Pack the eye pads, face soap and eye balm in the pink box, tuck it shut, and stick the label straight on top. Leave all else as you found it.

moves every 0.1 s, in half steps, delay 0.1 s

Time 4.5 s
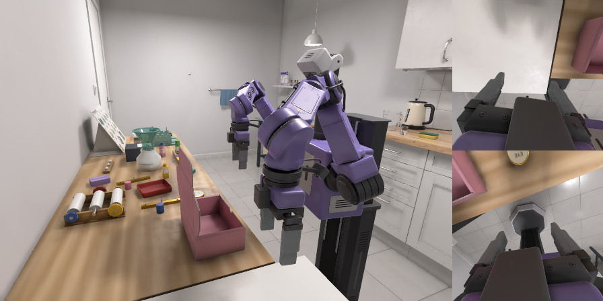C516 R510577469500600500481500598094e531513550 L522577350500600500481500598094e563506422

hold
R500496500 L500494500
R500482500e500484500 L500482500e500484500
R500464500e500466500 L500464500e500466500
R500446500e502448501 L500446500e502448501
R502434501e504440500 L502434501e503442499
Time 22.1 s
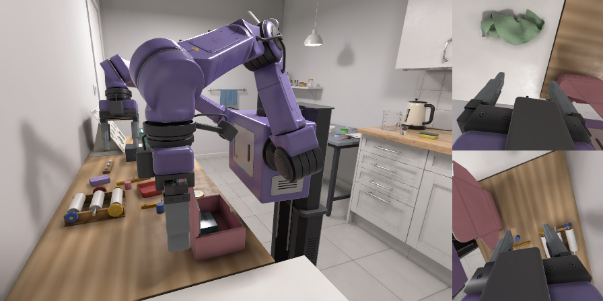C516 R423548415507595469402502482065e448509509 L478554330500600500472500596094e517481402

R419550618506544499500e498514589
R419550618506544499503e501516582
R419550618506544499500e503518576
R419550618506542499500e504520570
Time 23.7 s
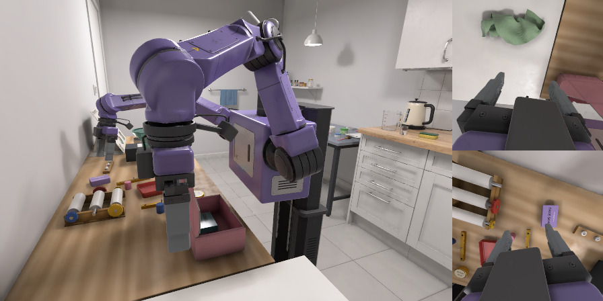C516 R372580488487598484427501569071e448522545 L478554329500600500472500596094e517481402

R464522554
R481510528
hold
hold
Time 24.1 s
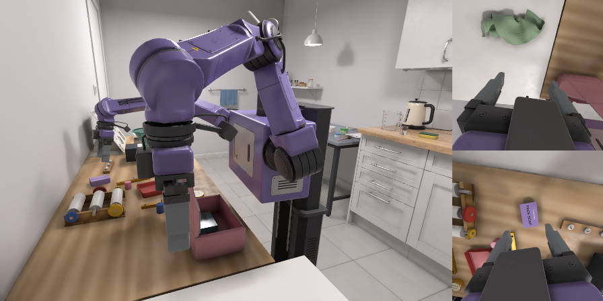C516 R364584499485598487437501578071e447525545 L478554329500600500472500596094e517481402

hold
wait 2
R492536497500502500500
R483574492500504500500
R477610489
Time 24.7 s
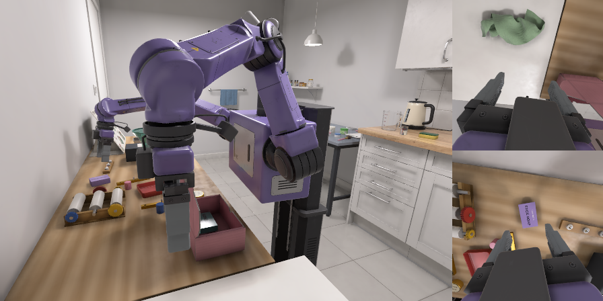C516 R364585499485598487438500578071e447525545 L478554329500600500472500596094e517481402

R474622487
R479608488e477550474
R485586492500502502500
R493552493
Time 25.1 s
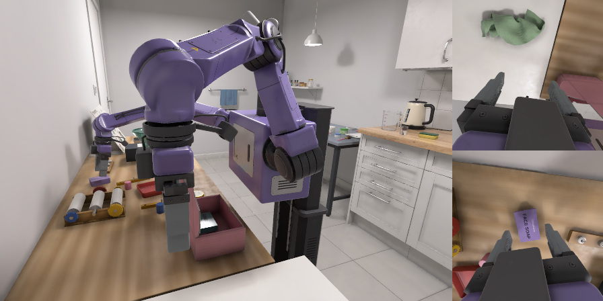C516 R360602498485598488439500579071e443532540 L478554329500600500472500596094e517481402

hold
hold
R500502500500500500475
hold
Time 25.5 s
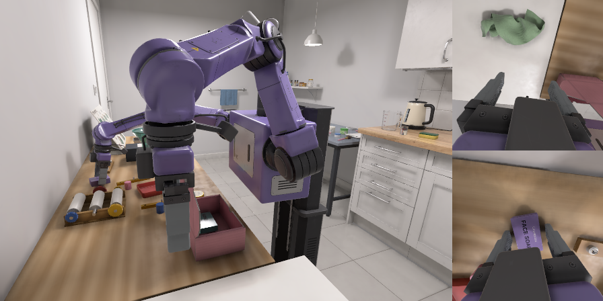C516 R359609497484598488439500580071e442535539 L478554329500600500472500596094e517481402

hold
hold
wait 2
R504464504
R507426505
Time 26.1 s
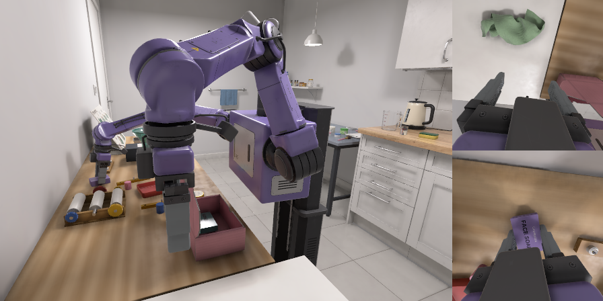C516 R359609497484598488439500580050e442535539 L478554329500600500472500596094e517481402

R509386509
R513368509e518452516
R513376507
R511398505
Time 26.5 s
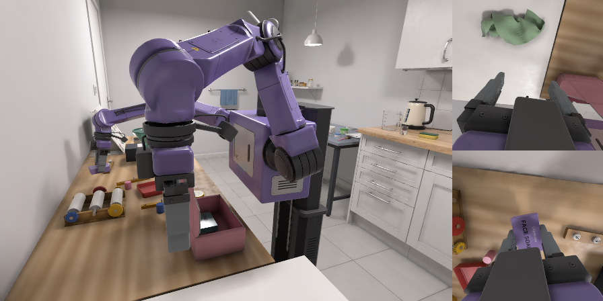C516 R361593498484598488439500580050e444529541 L478554329500600500472500596094e517481402

R505434506
hold
hold
hold
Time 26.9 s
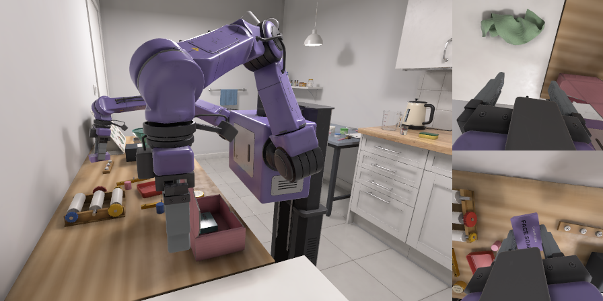C516 R362582499484598488439500580050e446525542 L478554329500600500472500596094e517481402

hold
B499500501
B493500505
B481500514
R504496500 B466499525
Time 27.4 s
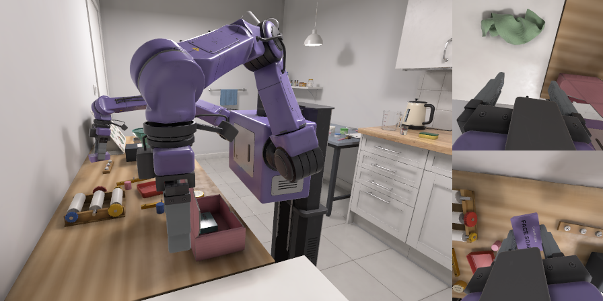C516 R362582498484598488439500579050e446525542 L479554329500600500471500596094e518481402

R510492497 L512496501 B453499535
B443498541
L510498499 B436497546
B432497549
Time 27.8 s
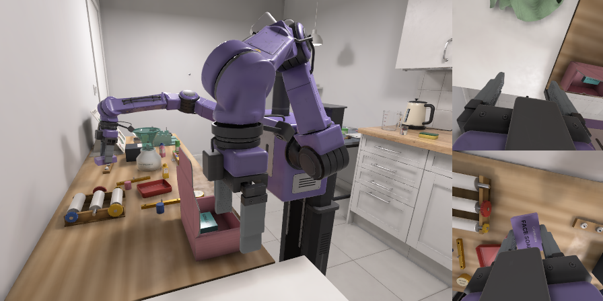C516 R375582488485598487433500574050e456525539 L506554330500600500463500593094e539481405

R500500500 B433497548
B437497544
B444498541
B454499532
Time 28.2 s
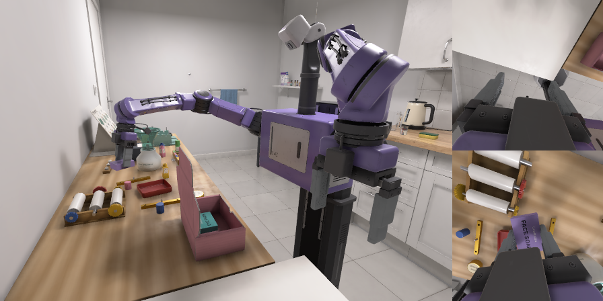C516 R399582474487598485423500564050e471525535 L550554335500600500451500587094e571481414

R496502501 B467499523
B482499514
R494504501 L490502498
hold
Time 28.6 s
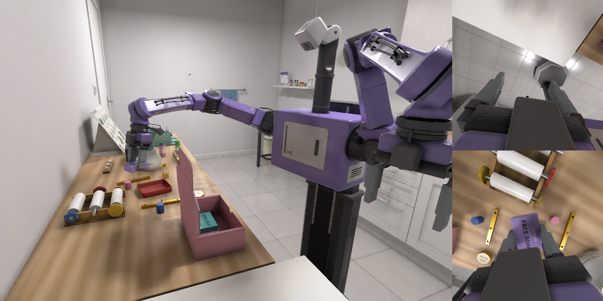C516 R412581469488598484419500558050e479525534 L573554341500600500445500583094e588481421

hold
hold
hold
hold
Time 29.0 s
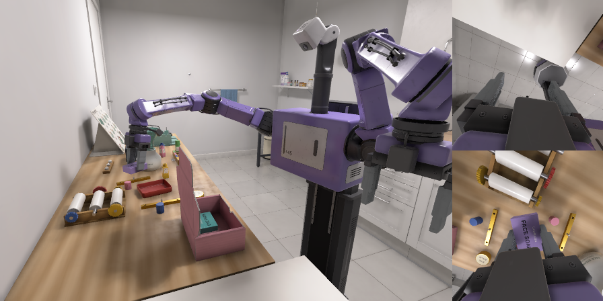C516 R411582469489598484419500559050e479525535 L571554340500600500445500584094e588481421

hold
hold
hold
hold
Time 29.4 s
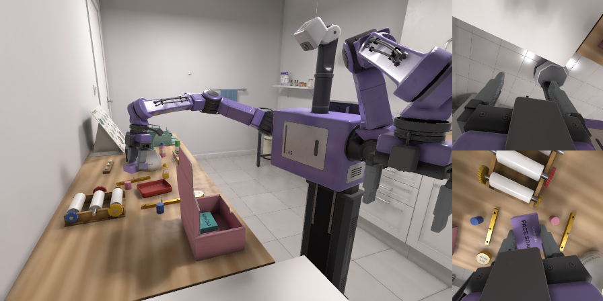C516 R411582469488598484419500558050e479525535 L572554340500600500445500584094e588481421

hold
R533486488500504500500 B500500500
R564474475500510500500
R599460461500514500500
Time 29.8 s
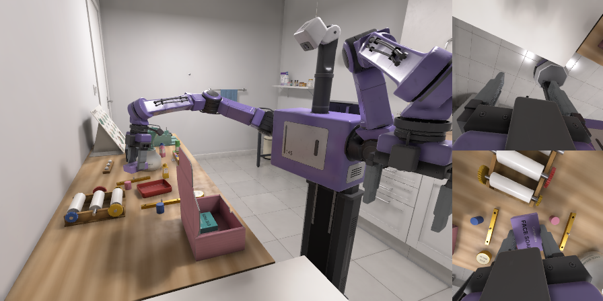C516 R412582468488598484419500559050e479524535 L572554341500600500445500584094e588481421

R616452456500516500500
R624450454500518500500e527452521
R624450454500518498500e526452513
R624452454500518498500e528452505
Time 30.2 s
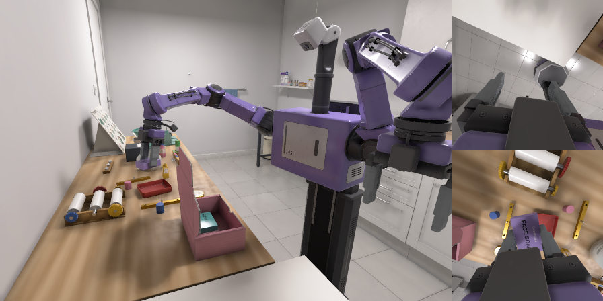C516 R428575462486598485424500565050e483517540 L572554341500600500445500584094e588481421

R625450452500518498500e529448495
R625450452500518498500e533446488
R625452450500518498500e534444480
R624458446500520498500e534444468
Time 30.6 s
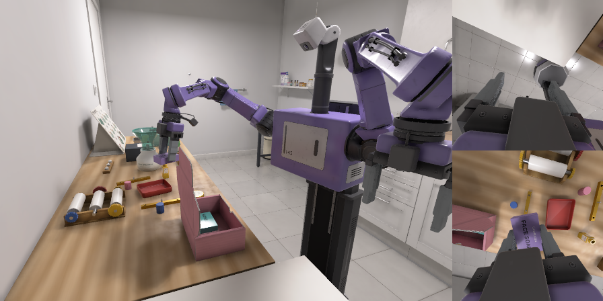C516 R447567455485598486431500572050e488509540 L572554341500600500445500584094e588481421

R621468439500520500500e535446456
R612486425500520500500e532452435
R602506411500520500500e530460416
R586530400500520498500e523474396
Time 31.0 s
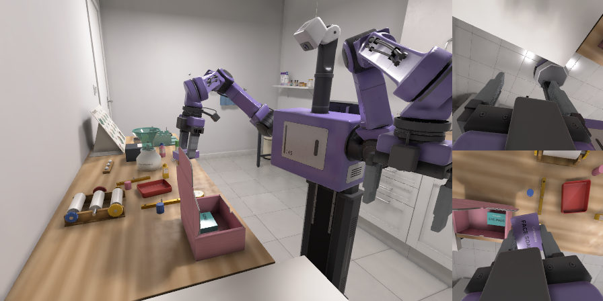C516 R466562446484598488439500580050e493500534 L572554341500600500445500584094e588481421

R573546391500520500500e521486386
R563558390498520500500e520500380
R557562389498518500500e523510378
R557564389498518500500e525520376
